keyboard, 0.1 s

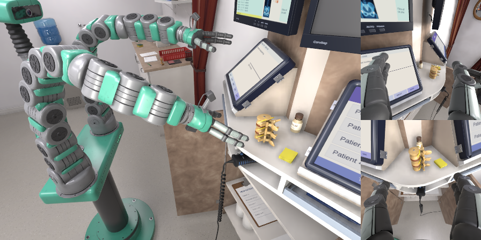R 119 366 499, 81 53 25, 30 0 -95, 126, tips 0 -75 145, 12 74 146, -12 74 147. L 133 179 755, 83 17 -53, -54 0 -84, 126, tips 0 75 146, 12 -74 147, -12 -74 147. Camera 878, -4 55 83, 100 8 0

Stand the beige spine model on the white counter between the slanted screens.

esc
